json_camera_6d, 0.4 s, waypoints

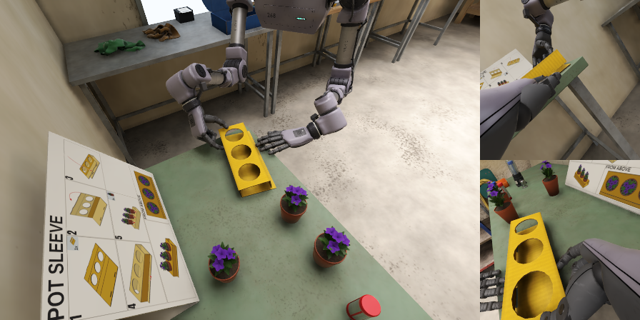R -63 -82 794, 76 36 53, -21 92 -32, 47, tips 16 4 123, 24 89 125, 5 43 74, -11 40 66, -27 37 59. L 153 -33 866, -37 66 66, 92 15 36, 30, tips 56 -104 74, 30 -143 97, 5 -153 102, -20 -145 98, -44 -123 85. Base. Camera 1445, -4 -66 -75
{"right": {"position": [-0.063, -0.082, 0.794], "rotation": [0.611, -0.134, -0.780, -0.213, 0.921, -0.325], "gripper": 0.047, "thumb": [0.016, 0.004, 0.123], "index": [0.024, 0.089, 0.125], "middle": [0.005, 0.043, 0.074], "ring": [-0.011, 0.040, 0.066], "little": [-0.027, 0.037, 0.059]}, "left": {"position": [0.153, -0.033, 0.866], "rotation": [-0.142, -0.738, 0.659, 0.919, 0.149, 0.365], "gripper": 0.030, "thumb": [0.056, -0.104, 0.074], "index": [0.030, -0.143, 0.097], "middle": [0.005, -0.153, 0.102], "ring": [-0.020, -0.145, 0.098], "little": [-0.044, -0.123, 0.085]}, "base": [0.000, 0.000, 0.000]}

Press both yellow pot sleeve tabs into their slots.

{"right": {"position": [-0.058, -0.081, 0.797], "rotation": [0.612, -0.136, -0.779, -0.211, 0.921, -0.326], "gripper": 0.045, "thumb": [0.014, 0.005, 0.124], "index": [0.024, 0.088, 0.126], "middle": [0.005, 0.043, 0.074], "ring": [-0.011, 0.040, 0.066], "little": [-0.027, 0.037, 0.059]}, "left": {"position": [0.156, -0.031, 0.872], "rotation": [-0.143, -0.744, 0.653, 0.931, 0.122, 0.343], "gripper": 0.014, "thumb": [0.056, -0.104, 0.074], "index": [0.030, -0.143, 0.097], "middle": [0.005, -0.140, 0.115], "ring": [-0.020, -0.144, 0.097], "little": [-0.044, -0.124, 0.084]}, "base": [0.000, 0.000, 0.000]}
